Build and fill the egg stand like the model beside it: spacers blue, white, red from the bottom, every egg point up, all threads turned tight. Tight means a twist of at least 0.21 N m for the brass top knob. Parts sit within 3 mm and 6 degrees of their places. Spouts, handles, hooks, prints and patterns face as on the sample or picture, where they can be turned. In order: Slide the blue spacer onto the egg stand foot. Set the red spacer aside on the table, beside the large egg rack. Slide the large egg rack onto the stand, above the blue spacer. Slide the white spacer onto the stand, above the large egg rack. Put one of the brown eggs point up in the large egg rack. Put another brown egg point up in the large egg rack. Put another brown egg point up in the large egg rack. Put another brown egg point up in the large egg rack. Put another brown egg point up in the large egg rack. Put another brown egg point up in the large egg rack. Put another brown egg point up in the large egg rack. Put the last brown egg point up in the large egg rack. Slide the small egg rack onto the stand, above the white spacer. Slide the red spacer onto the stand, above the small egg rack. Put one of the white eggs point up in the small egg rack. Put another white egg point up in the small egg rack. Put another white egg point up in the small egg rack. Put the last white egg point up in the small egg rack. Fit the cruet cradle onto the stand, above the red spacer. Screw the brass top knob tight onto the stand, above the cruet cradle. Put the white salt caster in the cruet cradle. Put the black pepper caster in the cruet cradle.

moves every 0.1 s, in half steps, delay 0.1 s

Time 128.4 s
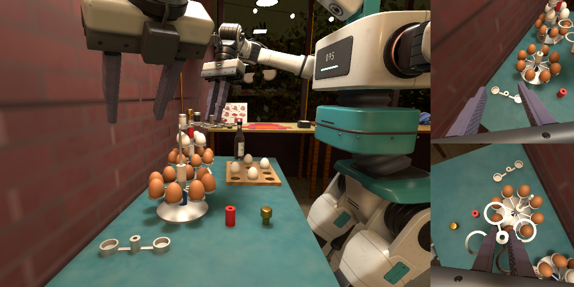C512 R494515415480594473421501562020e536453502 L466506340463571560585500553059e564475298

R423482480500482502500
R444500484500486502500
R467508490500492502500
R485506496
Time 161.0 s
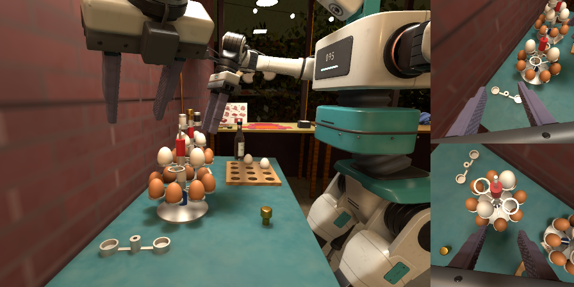C512 R494526423472595488462500593059e534463503 L466506340463571560585500553059e564475298

R557530582498464502500
R559534580498464500500e558524606
R559538578498464500500e567520599
R559540578498464500500
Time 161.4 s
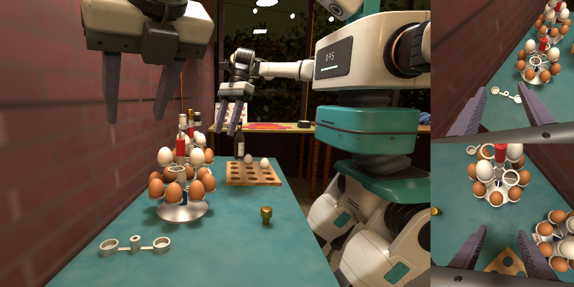C512 R507531441473594479438500579059e544468527 L466506340463571560585500553059e564475298

R561540578498466500500
R562540574498466502500
R562542572498464502500
R563544574498464500500
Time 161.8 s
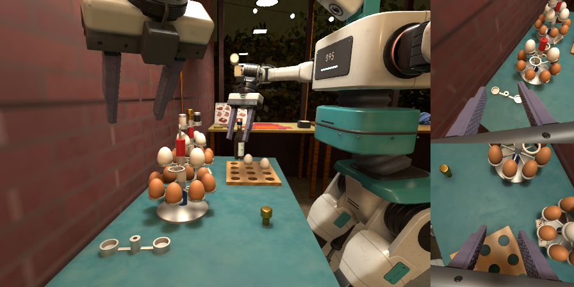C512 R520540458478593471420500559059e563474547 L466506340463571560585500553059e564475298

R564544573498464500500
R566544571498464500500
R566544569498462500500
R566544567498462500500
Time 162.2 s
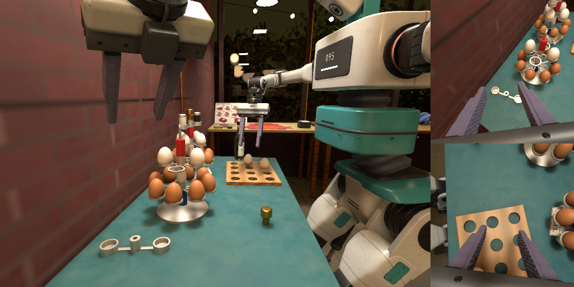C512 R535550474486592464406500535059e588477558 L466506340463571560585500553059e564475298

R566544567496464500500
R563540561496466500500
R556536552498470500500
R540526536500476500500
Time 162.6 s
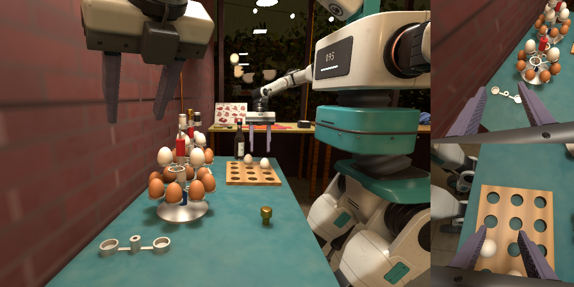C512 R549559488496591458400500509059e608476561 L466506340463571560585500553059e564475298

R525516521500486498500
R509506511500494498500
R502502504
hold
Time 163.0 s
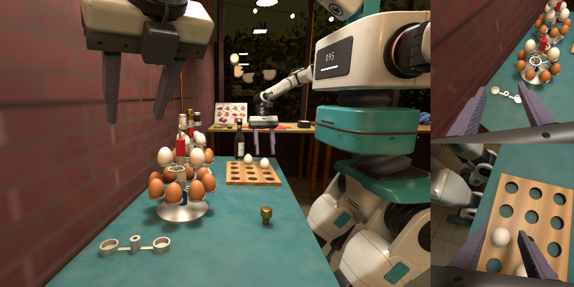C512 R555563494501590457400500497059e613475561 L466506340463571560585500553059e564475298

hold
R500512500
R498528500
R498546498
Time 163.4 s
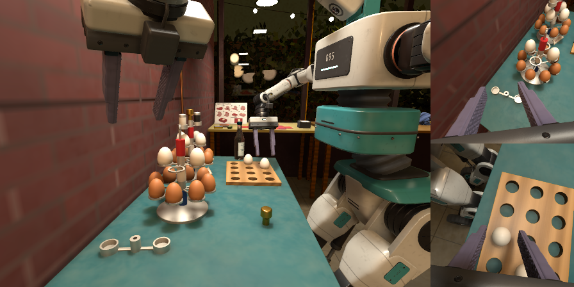C512 R555565494502590457400500497059e612475561 L466506340463571560585500553059e564475298

R500558498
R500550500
R500534502
R500518500
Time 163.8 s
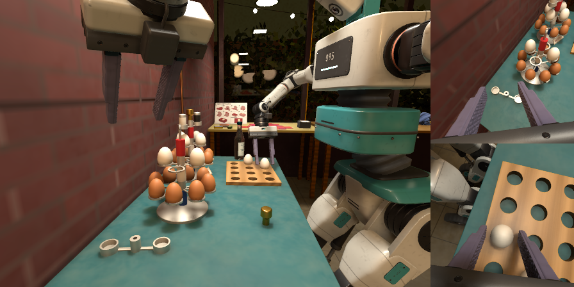C512 R555576494502590457400501497059e606477561 L466506340463571560585500553059e564475298

R500506500
hold
hold
R500498500500500502481
hold
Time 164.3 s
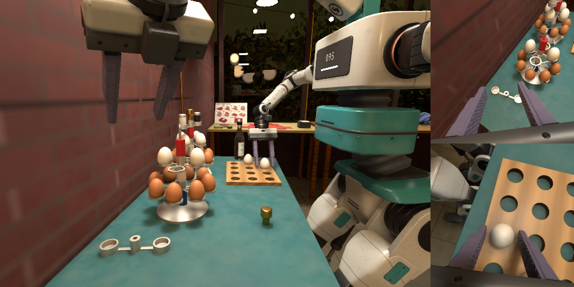C512 R555577494502590457400500497059e605478561 L466506340463571560585500553059e564475298

hold
hold
hold
hold
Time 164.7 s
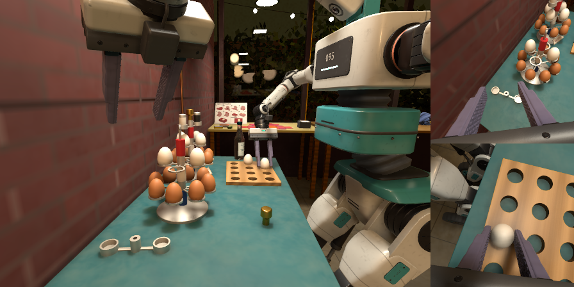C512 R555577494501590457400500497043e606477561 L466506340463571560585500553059e564475298

hold
R500500500
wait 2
R500486500
R498470496
R487452477
R477440454
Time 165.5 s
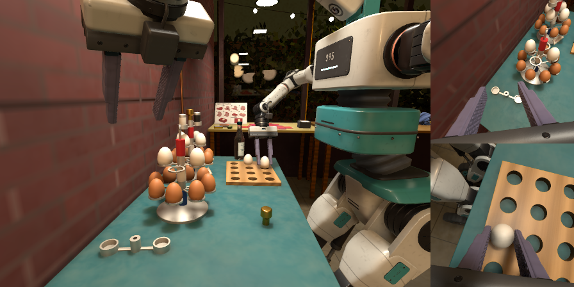C512 R555574494501591457400500497043e607477561 L466506340463571560585500553059e564475298

R464438434500498498500
R457442422e419508493
R454448415500498500500e404500485
R454450413e399498475
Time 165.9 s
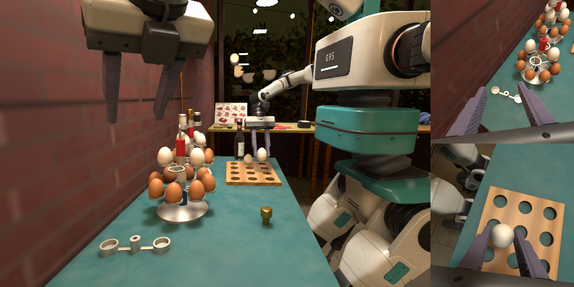C512 R548561480502591458400501497043e596478560 L466506340463571560585500553059e564475298

R452454413
R450456411
R448458411
R448458411
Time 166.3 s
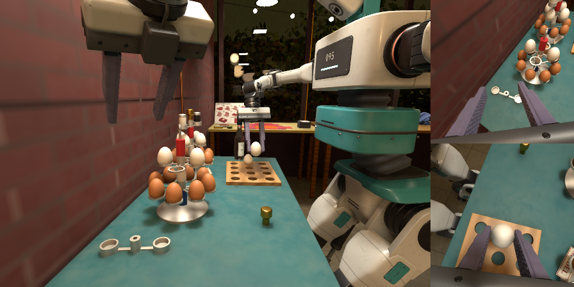C512 R537551461502591458400501496043e573478553 L466506340463571560585500553059e564474298

R448458413
R444460412e418482433
R444462412e428478428
R444462414e435482423
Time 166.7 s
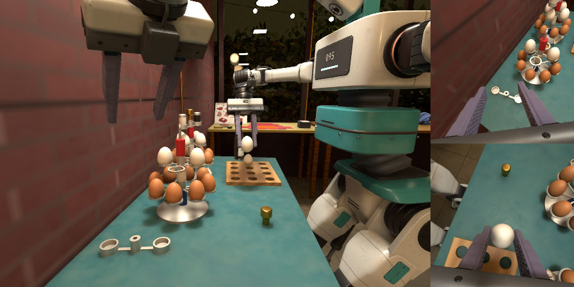C512 R525542441502591458400501496043e553475538 L466506340463571560585500553059e564474298

R442464414e443482420
R440468414498502502500
R438470414
R436470415498504502500
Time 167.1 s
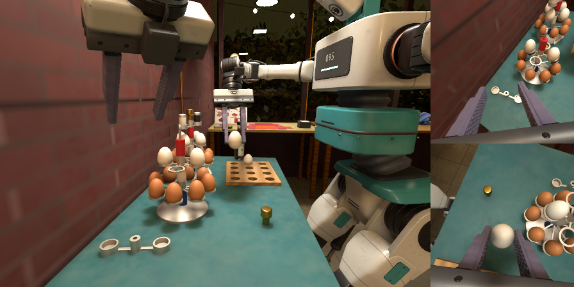C512 R512534422502591458400501496043e539471520 L466506340463571560585500553059e564475298

R432472417
R429476419500506502500
R425480422500508502500
R419486426500510502500
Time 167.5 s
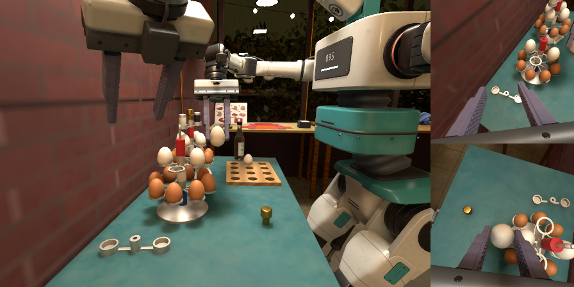C512 R498528403501591458400501499043e532469498 L466506340463571560585500553059e564475298

R413502441498514502500
R409518458498518502500
R423540494500522502500
R442558525500524502500
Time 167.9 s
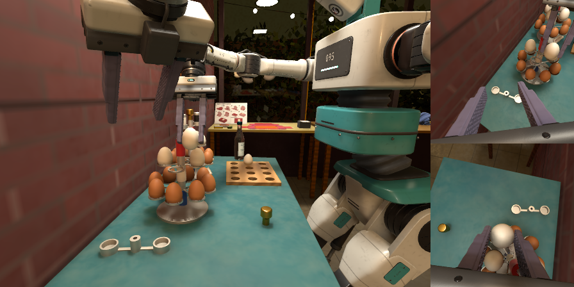C512 R479528390497591458400501509043e531470474 L466506340463571560585500553059e564475298

R465554530498520502500
R484538518498512502500
R497518506500506502500
hold
